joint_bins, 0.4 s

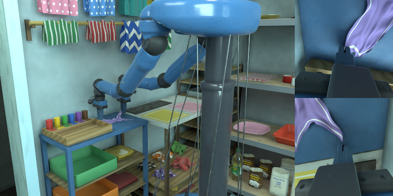R joints -11 40 52 0 -90 -79, 659 -104 761, 4 0 -100, 100 -1 4, 2. L joints -12 41 51 0 -90 -78, 660 99 760, 4 0 -100, -100 -1 -4, 2. Torso joints 598. Base. Camera -748 1151 1323, 66 -71 -24, -73 -68 -1

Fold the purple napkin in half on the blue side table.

129 132 120 130 130 125 0 129 131 121 129 130 127 3 128 128 128 128
